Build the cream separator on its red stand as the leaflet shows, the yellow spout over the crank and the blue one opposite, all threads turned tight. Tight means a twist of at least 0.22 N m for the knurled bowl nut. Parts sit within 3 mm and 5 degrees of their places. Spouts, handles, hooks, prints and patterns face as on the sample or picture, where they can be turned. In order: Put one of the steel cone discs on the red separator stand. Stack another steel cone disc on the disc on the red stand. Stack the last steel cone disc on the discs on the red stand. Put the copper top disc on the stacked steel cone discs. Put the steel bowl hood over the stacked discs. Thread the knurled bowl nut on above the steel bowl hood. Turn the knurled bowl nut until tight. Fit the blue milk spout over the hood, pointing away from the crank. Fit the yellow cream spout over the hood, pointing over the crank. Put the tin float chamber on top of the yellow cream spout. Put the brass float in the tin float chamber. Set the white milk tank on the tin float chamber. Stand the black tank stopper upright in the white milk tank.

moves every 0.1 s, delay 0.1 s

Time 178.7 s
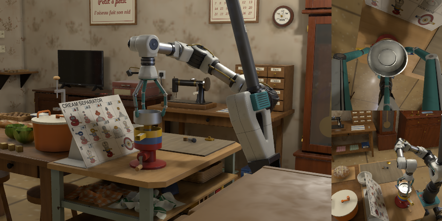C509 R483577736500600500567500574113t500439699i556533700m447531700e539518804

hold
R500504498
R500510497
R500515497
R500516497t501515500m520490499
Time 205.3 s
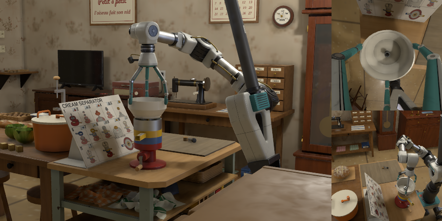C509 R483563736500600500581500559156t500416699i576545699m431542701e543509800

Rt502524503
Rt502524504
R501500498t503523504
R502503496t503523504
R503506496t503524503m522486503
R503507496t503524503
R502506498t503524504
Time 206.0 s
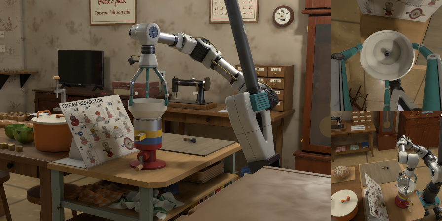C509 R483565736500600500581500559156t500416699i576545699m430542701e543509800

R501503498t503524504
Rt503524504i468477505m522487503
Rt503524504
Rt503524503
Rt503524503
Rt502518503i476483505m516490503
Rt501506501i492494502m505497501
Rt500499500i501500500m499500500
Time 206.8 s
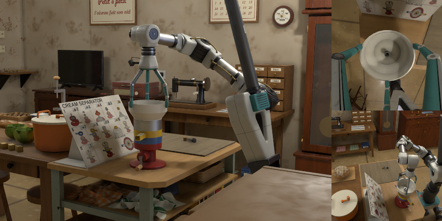C509 R484566736500600500581500559157t500416699i576546699m430542701e542510800

Rt500498500i501500500m499500500
Rt500498500i501500500m499501500
Rt500498500i501501500m498501500
R500497499t500494500i505502500m495503500
R500490499t500491501i506502501m491504500
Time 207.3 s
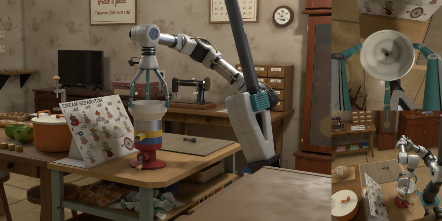C509 R484566735500600500581500559164t500412699i579547699m427544701e542510800

R500482499t500493500m492504499
R501476498t500497500m495502499
R501476498i499499500m497501499
R501483498
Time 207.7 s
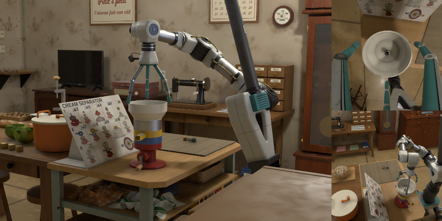C509 R484561736500600500581500559175t500404699i584549700m418548700e543509799

Rm499500500
hold
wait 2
R500497499t500506500i495497500m505497500
R500496499t500512500i490494500m510494500
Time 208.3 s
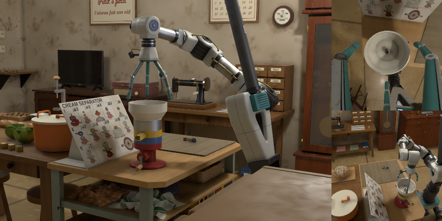C509 R484558736500600500581500559175t500403699i583548700m417548700e544507798

Rt500512500i490494500m509494500
Rt500512500i490494500m509495500
Rt500512500i490494500m509495500
Rt500512500i490495500m509495500
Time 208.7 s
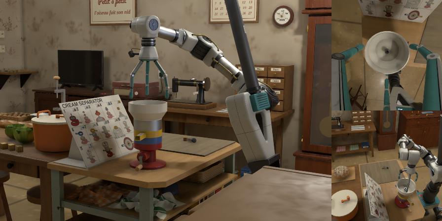C509 R484557736500600500581500559151t500418700i571541700m428541700e544507798

Rt500512500i490495500m509495500
Rt500512500i490494500m509495500
Rt500512500i490494500m509495500
R501498498t500512500i490494500m509494500
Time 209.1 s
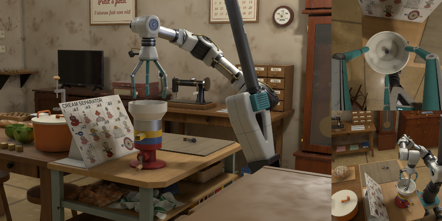C509 R484557736500600500581500559121t500435700i557534700m440535700e544507798

R502492497t500512500i490494500m509494500e499498499
R503484497t500512500i490494500m510494500e500494498
R503474496501500501500t500512500i490494500m510495500e500489495
R503468497t500512500i490494500m510495500e501485493
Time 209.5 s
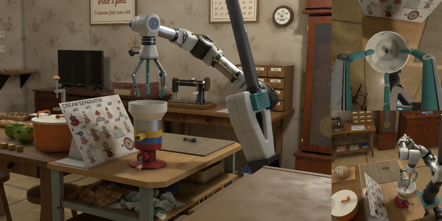C509 R484554735500600500581500559091t500451700i544526700m452527700e544506797

R501464497t500512500i490494500m510494500e502482491
R501464498t500512500i489494500m510494500e503480491
R500467499t500510500i489494500m511494500e503480491
R500472499t500505500i495497500m511494500e503480493
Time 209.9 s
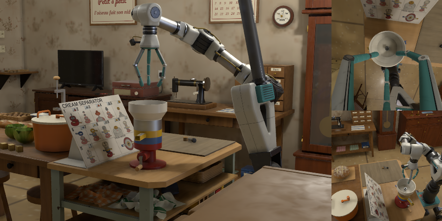C509 R485543735499600501581500558060t500467700i532518700m465520700e545499794

R499473500t500503500i495497500m505497500e503480493
R499474500m505497500e503481493
R498475500500500500500t500506499i493496498m506496498e501483493
R498481499t500500499i499499500m503498500e500486496
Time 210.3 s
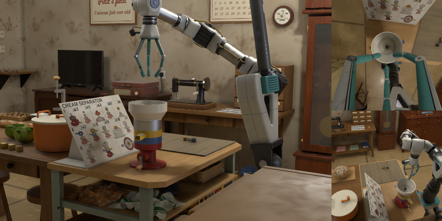C509 R484534735499600501581500559043t500474700i524514700m475515700e546492792

R498489499499500499500t500499500
R499496499
hold
hold
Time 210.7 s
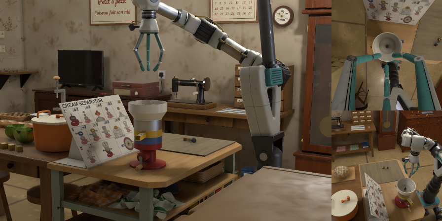C509 R484529735500600500581500559039t500474699i522513700m477513700e546489790

hold
hold
hold
R502493502e504494501
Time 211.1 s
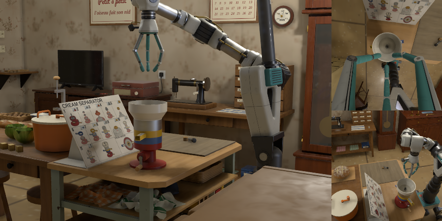C509 R484529735500600500581500559039t500474699i522513700m477513700e546489790

R505489507e510487504
R512493518501500501500e520482516
R518504529502499501500e528482527
R524518539504499501500e533486537
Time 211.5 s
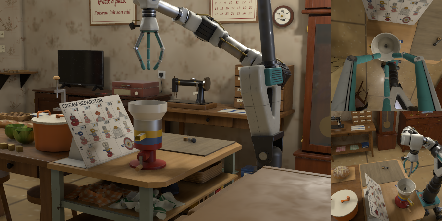C509 R485527738500600500581500559039t500474699i522513700m477513700e549485792

R527529545507498502500e533494542
R529536546509498502500e530501542
R529540545511498503500
R528542544512498502500
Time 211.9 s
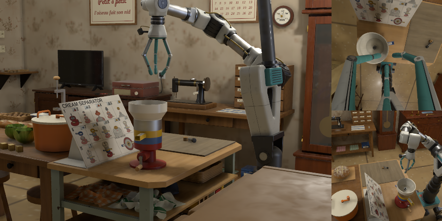C509 R493535753498600507580498560039t500474699i522513700m477513700e560482805

R528543543513497502500
R528543543513497503500
R528543544514497503500
R528544544514497503500
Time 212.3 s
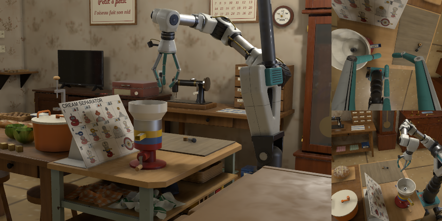C509 R502550769494598521578492562039t500474699i522513700m477513700e569484817

R528544543514497502500e523509524
R527544543514498502500
R527544543513498502500
R528544544514498502500
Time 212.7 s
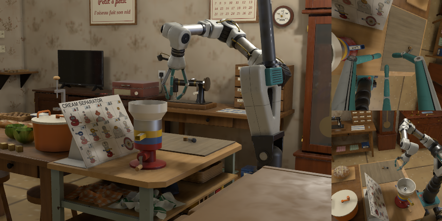C509 R510565785490593535577485562039t500474699i522513700m477513700e577487825

R528544544514497502500
R528544544514497502500
R527544543513497502500e517517518
R527544544513498502500e516519518
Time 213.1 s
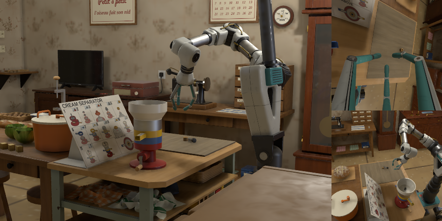C509 R519579802486586549575477562039t500474699i522513700m477513700e583492832

R527545544513498502500e515524519
R528545544513498502500e514528519
R528545543513498502500
R527546543512498501500
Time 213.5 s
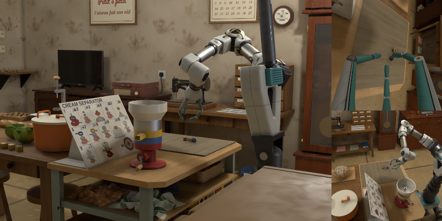C509 R528594818482577561575470560039t500474699i522513700m477513700e587499838

R526546541510498501500
R522543536507499501500
R518537529
R513527519502500500500
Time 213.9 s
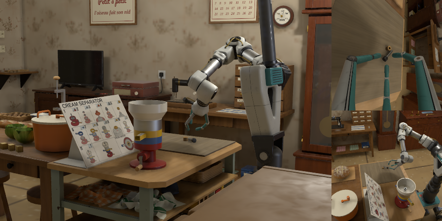C509 R536609833480569569574465557039t500474699i522513700m477513700e592509844

R508519511e511518508
R504511505e510516507
R501506502e508515505
Re507510504
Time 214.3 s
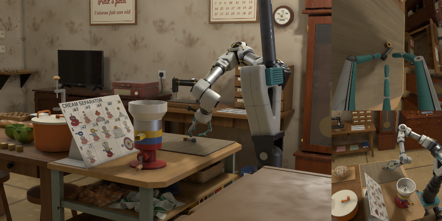C509 R539617839480568570574464557039t500474699i522513700m477513700e595515847

hold
hold
hold
hold
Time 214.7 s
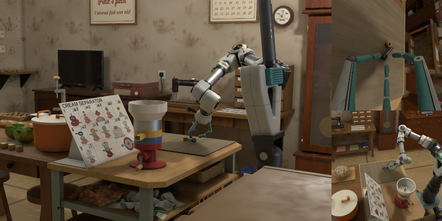C509 R539618839480568570574464557039t500474699i522513700m477513700e596517847

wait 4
R500504503501499500500
R500509508
R499515513500498500500
R498518514e512516505
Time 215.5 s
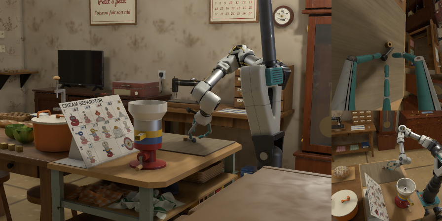C509 R539620841479568571573463557039t500474699i522513700m477513700e596518848

R498516512500499500500e513520506
R498513509e512519506
hold
hold
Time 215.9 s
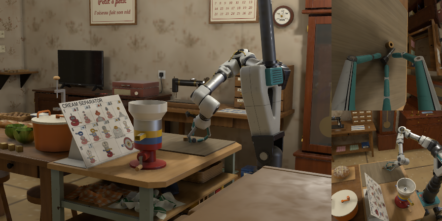C509 R538626845479568570573463558039t500474699i522513700m477513700e599523849

R500500499
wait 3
R500501498t500502501i497498500m503498500
R500502498t500504500i495497500m505497500
Rt500505500m505497500
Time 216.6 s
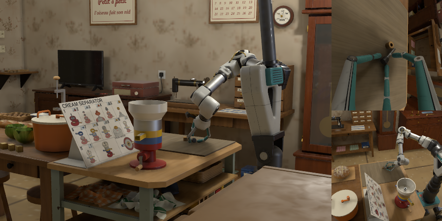C509 R538626845478568570573463558038t500475699i522513700m478513700e600525850

R501502499t500506500i495497500m505497500
Ri495497500m505497500
Rt500505500i495497500m505497500
Rt500500499i495497500m501499499
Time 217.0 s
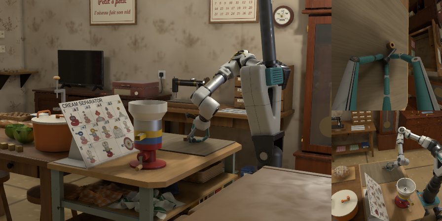C509 R538627845478568570573464558024t500481700i515509700m484509700e600525850

Rt500501500i499499500m503498499
Rt500507498i491495497m510493496
R501500499t500513496i484491493m518489493
Rt500518494i479488490m523486490
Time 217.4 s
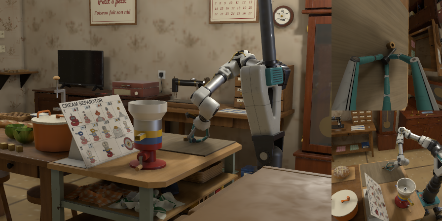C509 R538627845478568570573464558021t500482699i513507700m485509700e600525850

R501499499i480489491
R501491499t500516495m521485491
R500482498t500513496i484492493m518487492
R496467493499500501500t500511497i487494495m515488494
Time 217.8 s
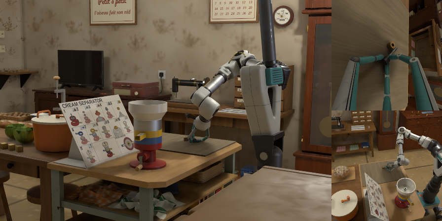C509 R538627845479568570573463558017t500483699i511506699m487509699e600525850

R493456485498500501500
R488447477495501502500t500513496i485492494m517487493
R485442471491502503500t500515496i483491493m519486492
R483440467486503504500t500516495i481490492m521484491e518472497
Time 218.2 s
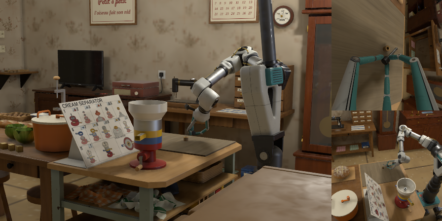C509 R536615842478569568573466559018t500483699i511506699m486509699e603519849

R482440465482503505500e520474496
R481442463479504505500e520479497
R480444462478504505500i482490492e518483498
R480446463477504505500e515488498
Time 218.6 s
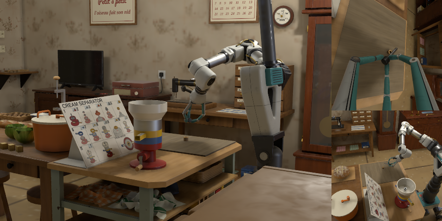C509 R530596830476580555577480561017t500483699i511506699m486509699e607510848

R480448464477503504500e512490498
R481451465476503503500
R481453467476503502500
R480456467476504502500
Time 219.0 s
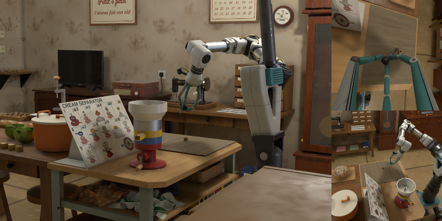C509 R524580816475591534580500560017t500483699i511506699m486509699e611505847

R481457467477504501500
R480460466477504501500
R480461465476503500500m520484491e490499498
R479463464476503499500
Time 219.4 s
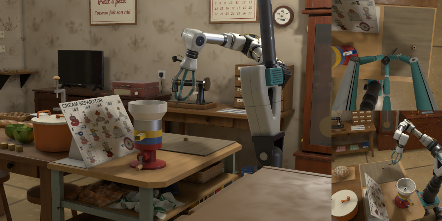C509 R517566804475596509583517554017t500483699i511506699m486509699e609504846

R479464463476503499500
R478466461476504498500
R477468459476504498500
R475469456477504497500
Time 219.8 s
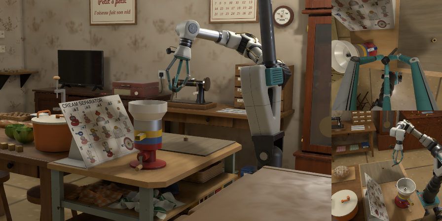C509 R510554790476596483585529544017t500483699i511506699m486509699e603504845

R474471454477504496500e471503493
R472473450477504495500
R470476447478504495500
R469480444479504495500m519483491
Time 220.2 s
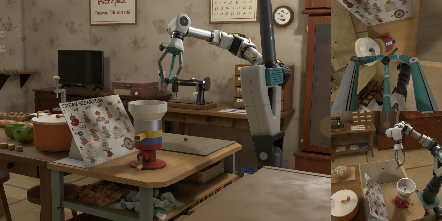C509 R502544774479589459588535532017t500483699i511506699m486509699e593504842

R468483442480504494500
R468488441483504495500
R469493441487503496500e462505481
R473502448492502498500
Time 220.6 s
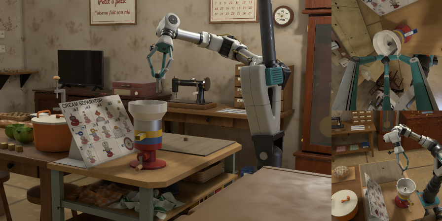C509 R492538754483579441592534520017t500483699i510506699m486508699e579507837

R479510457
R486514472
R493514484t499513496i486491494m517486493
R498511493t499511497i490493496m514488495
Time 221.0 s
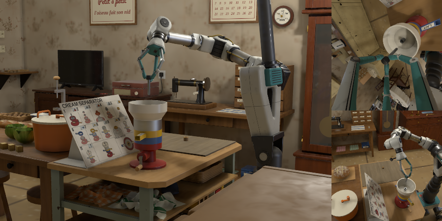C509 R484540739484575436593533516017t500483699i510506699m486508699e569508831

R500507497t499511497m515487494
Rt499512496
Rt499512496
hold
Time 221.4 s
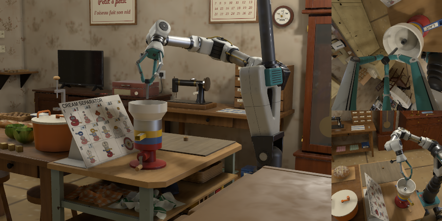C509 R483543737484575436593534516018t500483699i511506699m485508700e568509831

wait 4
R501500498
hold
hold
hold
R501508499
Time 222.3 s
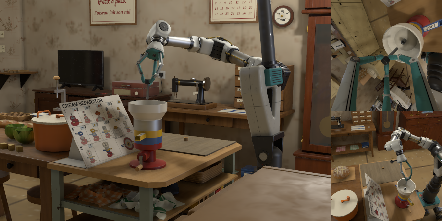C509 R483543737484575436593534516018t500483699i511506699m485508700e568509831

R502518499t499512496i491494496m516486493
R502529499499500499500
R501533499
R501531499
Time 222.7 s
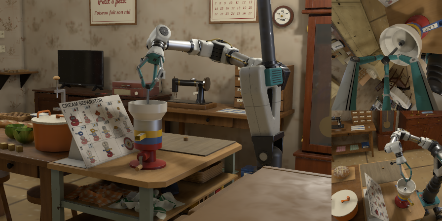C509 R483550738484575435593533515018t500483699i511506699m486508700e568512832

R501526498
R501520498
R501517498
R500514498
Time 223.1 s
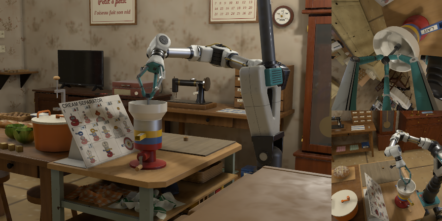C509 R484559737484574435593533515018t500483699i511506699m486508700e568517834

R500512499
R500508499
hold
hold
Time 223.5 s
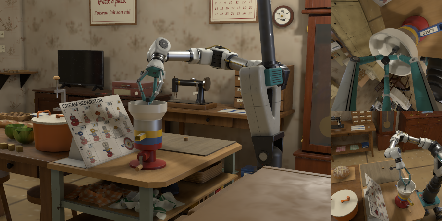C509 R484563737484574435593533515018t500483699i511506699m486508700e568520835

hold
Rt499509497i493496497m512489495
Rt500503499i498498499m504496498
Rt500499500i501500500m499500500
Rt500499500i501501500m499501500
Rt500498500i502501500m499501500
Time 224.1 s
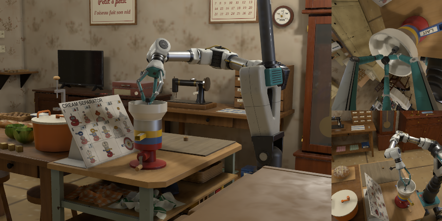C509 R484563738484574435593533515021t500481699i512506699m484509700e568520835

R501497499t500498500i502501500m498501500
R502492504t500495500i506504500m494503500
R504485510t500491501i511507500m491505500e509493504
R510476517t500494501i509506500m493504500
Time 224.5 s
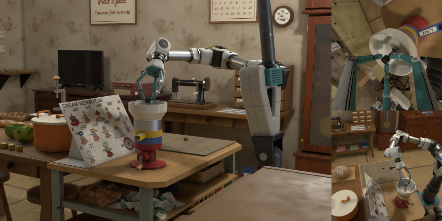C509 R484562738484574435593533515031t500477699i517510699m480512700e568520835

R516469520t500497500
R527466516
R533467510
R533474504
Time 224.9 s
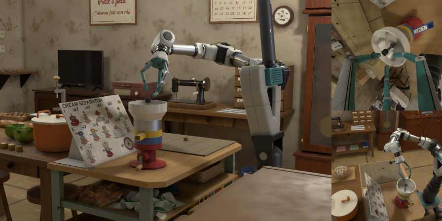C509 R490552745484574435593533515044t500472699i524514699m475515700e574515838

R526480501
R515489499m501500499
hold
hold
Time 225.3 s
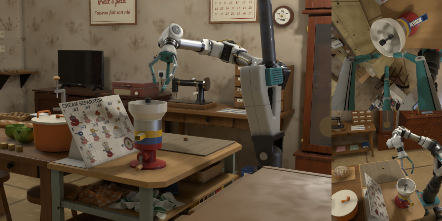C509 R498546746484574435593533515044t500472699i524514699m476514699e581513841

R501499498
hold
hold
hold
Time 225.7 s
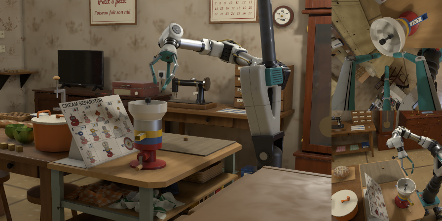C509 R498546746484574435593533515043t500472699i524514699m476514699e581512841

hold
hold
hold
hold
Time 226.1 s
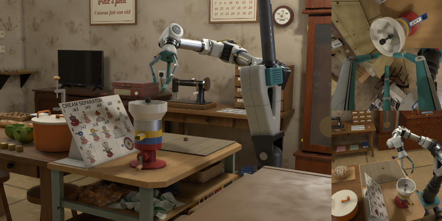C509 R498546746484574435593533515043t500472699i524514699m476514699e581513841

done
